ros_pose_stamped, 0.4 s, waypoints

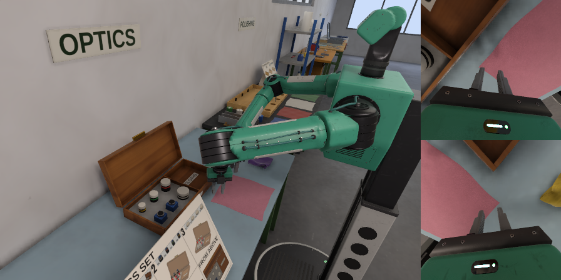R 515 -22 55, 1 0 -100, 80 -61 0, 30. L 507 186 53, -1 -1 -100, -82 -58 1, 30. Base. Camera 155 1040 829, 38 -79 -48, -88 -46 6
right_pose: {position: {x: 0.5148, y: -0.0218, z: 0.0552}, orientation: {x: -0.896, y: -0.444, z: -0.003, w: 0.000}}
right_gripper: {position: 0.0305}
left_pose: {position: {x: 0.5074, y: 0.1858, z: 0.0529}, orientation: {x: 0.888, y: -0.459, z: -0.001, w: 0.006}}
left_gripper: {position: 0.0301}
base: {forward: 0.0000, left: 0.0000, turn_left: 0.000}

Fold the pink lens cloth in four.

right_pose: {position: {x: 0.5167, y: -0.0159, z: 0.0525}, orientation: {x: -0.887, y: -0.461, z: -0.006, w: -0.001}}
left_pose: {position: {x: 0.5105, y: 0.1916, z: 0.0511}, orientation: {x: 0.889, y: -0.459, z: -0.001, w: 0.005}}
base: {forward: 0.0000, left: 0.0001, turn_left: 0.000}
